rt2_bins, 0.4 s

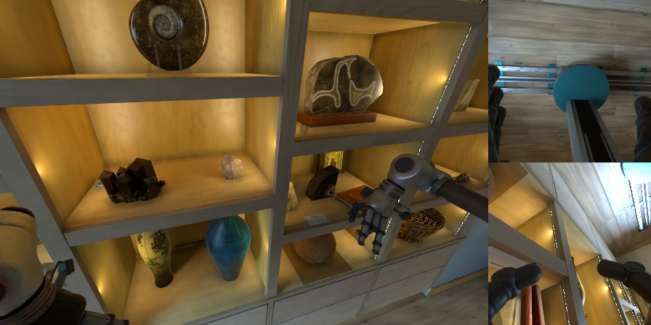R 505 -493 1011, 9 48 -87, -89 44 15, 50, tips 0 -35 131, 23 100 132, 0 33 132, -23 100 132. L 385 206 1020, 5 -10 -99, 1 -100 10, 126, tips 0 76 145, 23 -74 147, 0 -74 147, -23 -74 147. Base. Camera 138 -24 1470, 87 -24 -43, -27 -96 0

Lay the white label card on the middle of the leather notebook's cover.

0 187 141 96 134 109 177 153 128 128 126 128 128 128 128 129 127 128 128 128 127 132 126 128 128 128 0 128 128 128 128 128 128 128 128 128 128 128 128 128 128 128
